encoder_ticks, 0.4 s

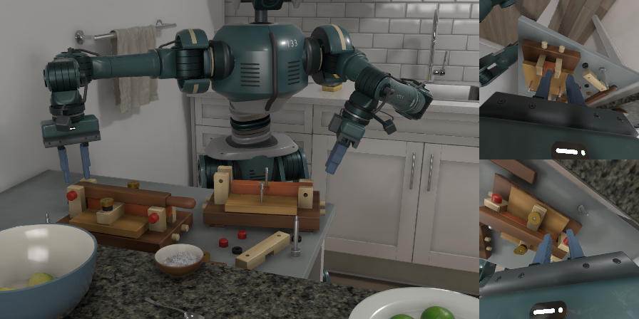R joints 93 81 -87 82 -89 95 -7, 421 -538 163, 1 3 -100, 14 -99 -3, 29. L joints 70 21 -61 84 88 -96 -55, 479 25 146, -16 -35 -92, 91 -41 0, 28. Torso joints 404. Base. Camera 1537 -494 543, -91 26 -31, 27 96 -1
3101,2965,1057,2980,1039,3127,1970,29,2848,2283,1355,3005,3045,953,1426,28,404,0,0,2048

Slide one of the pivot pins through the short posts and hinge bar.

3068,2902,1055,2772,1012,3097,1889,29,2869,2275,1367,3002,3059,932,1440,28,404,0,0,2048
